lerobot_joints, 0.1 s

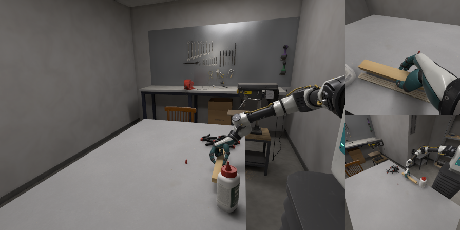R joints -24 78 87 131 -37 -27, 361 -469 64, 0 56 -83, 100 0 0, 29, tips 15 24 124, 24 68 125, 6 68 125, -10 42 56, -22 42 51. Torso joints 442. Camera 277 424 573, 33 -90 -28, -94 -34 -3
{"j1.pos": -24.1, "j2.pos": 77.6, "j3.pos": 87.1, "j4.pos": 131.4, "j5.pos": -36.8, "j6.pos": -27.2, "grip.pos": 30, "thumb_x.pos": 15.0, "thumb_y.pos": 24.3, "thumb_z.pos": 124.1, "index_x.pos": 23.8, "index_y.pos": 68.3, "index_z.pos": 124.9, "middle_x.pos": 6.1, "middle_y.pos": 68.4, "middle_z.pos": 125.0, "ring_x.pos": -10.4, "ring_y.pos": 42.1, "ring_z.pos": 56.1, "little_x.pos": -22.1, "little_y.pos": 41.9, "little_z.pos": 51.0, "t1.pos": 441.7}

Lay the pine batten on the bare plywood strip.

{"j1.pos": -26.2, "j2.pos": 77.0, "j3.pos": 83.0, "j4.pos": 137.5, "j5.pos": -38.9, "j6.pos": -35.5, "grip.pos": 15, "thumb_x.pos": 17.8, "thumb_y.pos": 54.4, "thumb_z.pos": 113.6, "index_x.pos": 21.9, "index_y.pos": 52.6, "index_z.pos": 120.2, "middle_x.pos": 5.4, "middle_y.pos": 52.7, "middle_z.pos": 119.1, "ring_x.pos": -10.2, "ring_y.pos": 41.9, "ring_z.pos": 56.3, "little_x.pos": -21.7, "little_y.pos": 41.9, "little_z.pos": 50.8, "t1.pos": 441.7}
